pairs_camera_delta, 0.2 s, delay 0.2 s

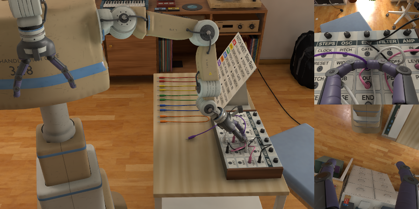R -304 -45 946, 2 82 57, 96 -17 23, 126, tips 0 -74 146, 0 74 147. L 358 129 1417, 74 53 42, 5 57 -82, 0, tips 0 7 126, 0 -7 127. Base. Camera 1732, -2 -82 -57

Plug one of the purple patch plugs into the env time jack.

R: position x=+1 y=+0 z=+0 rotation rx=-0.1 ry=-0.1 rz=+0.1 | L: position x=-4 y=+12 z=+9 rotation rx=+0.3 ry=+0.0 rz=+0.9 grip=+1 thumb thumb_x=+0 thumb_y=-18 thumb_z=-10 index index_x=+0 index_y=+28 index_z=-20 | base forward=+0 left=+0 turn_left=+0.0
